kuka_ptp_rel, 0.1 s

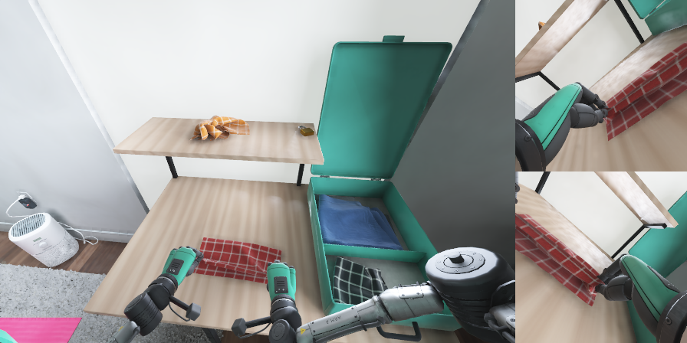R joints 58 20 -126 100 -22 -85 122, 376 -9 43, 48 2 -88, 87 11 48, 0, tips 14 45 124, 23 50 126, 4 50 126, -13 47 122, -27 49 109. L joints -28 26 -8 107 -33 -12 53, 392 242 45, 49 -3 -87, -87 10 -49, 0, tips 19 -51 123, 23 -59 128, 5 -41 122, -13 -47 122, -28 -49 109. Torso joints 366. Base. Head 6 37. Camera 97 9 676, 77 8 -63, 11 -99 0

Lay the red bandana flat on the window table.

R: PTP_REL {A1 -0.36, A2 -0.07, A3 -0.10, A4 -0.11, A5 -0.27, A6 -0.19, A7 0.12}
L: PTP_REL {A1 -0.11, A2 -0.48, A3 0.21, A4 -0.40, A5 -0.37, A6 0.53, A7 -0.05}
